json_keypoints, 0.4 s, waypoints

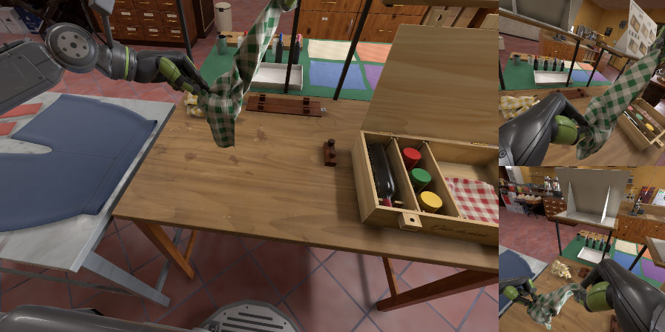R 529 9 435, -5 52 -85, 100 7 -1, 0, tips 15 40 125, 17 51 125, 7 45 63, -10 43 56, -22 42 51. L 504 167 274, -15 -80 -58, -98 18 0, 0, tips 14 -39 125, 17 -52 126, 6 -45 63, -10 -43 56, -22 -42 51. Base. Head 8 50. Camera 99 12 529, 63 9 -77, 14 -99 0
{"right": {"points": [534.4, -53.9, 537.1, 518.9, 8.2, 435.1, 538.8, 9.6, 434.9], "thumb": [14.6, 39.9, 124.6], "index": [16.7, 50.6, 125.3], "middle": [6.6, 45.1, 62.5], "ring": [-10.1, 43.4, 55.8], "little": [-21.8, 41.6, 51.0]}, "left": {"points": [521.4, 263.1, 344.7, 494.0, 169.2, 274.5, 513.6, 165.6, 274.4], "thumb": [13.6, -39.0, 125.3], "index": [17.2, -51.8, 125.8], "middle": [6.1, -44.5, 63.1], "ring": [-10.0, -42.7, 56.1], "little": [-21.7, -41.9, 50.8]}, "base": [0.0, 0.0, 0.000], "head": [0.141, 0.873]}

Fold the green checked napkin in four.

{"right": {"points": [534.7, -53.4, 537.7, 519.2, 8.8, 435.8, 539.1, 10.2, 435.5], "thumb": [17.6, 60.5, 116.2], "index": [20.6, 31.7, 116.6], "middle": [6.6, 44.8, 63.1], "ring": [-10.2, 43.7, 55.5], "little": [-21.4, 41.6, 51.0]}, "left": {"points": [522.0, 263.2, 344.8, 494.5, 169.3, 274.6, 514.2, 165.7, 274.6], "thumb": [17.3, -61.3, 116.6], "index": [20.5, -31.2, 116.9], "middle": [6.1, -44.6, 63.0], "ring": [-10.1, -43.0, 55.9], "little": [-21.4, -41.9, 50.8]}, "head": [0.142, 0.873]}
